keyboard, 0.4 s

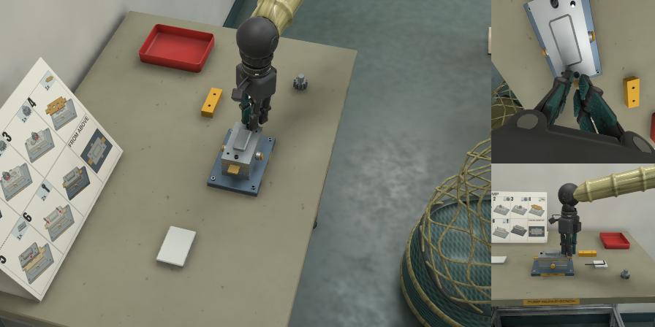R 23 1033 1027, -1 100 0, -65 -1 76, 14. Camera 1132, 0 76 65, 100 0 0

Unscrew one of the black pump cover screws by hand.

> a4 w5 q16 x14
